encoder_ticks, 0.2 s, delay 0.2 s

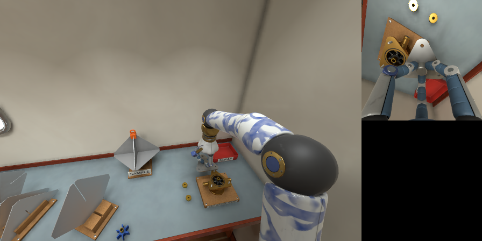R joints 5 21 26 95 -11 67 4, 501 115 138, 0 -1 -100, 94 34 0, 18, tips 0 -17 146, 14 8 146, -15 9 147. Torso joints 423. Base. Camera 29 165 669, 83 13 -54, 16 -99 0
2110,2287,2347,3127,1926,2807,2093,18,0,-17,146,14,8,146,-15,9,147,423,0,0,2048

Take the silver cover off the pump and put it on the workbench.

1980,2456,2333,2887,1869,2885,2180,4,0,-8,142,4,3,141,-4,2,140,422,0,0,2048
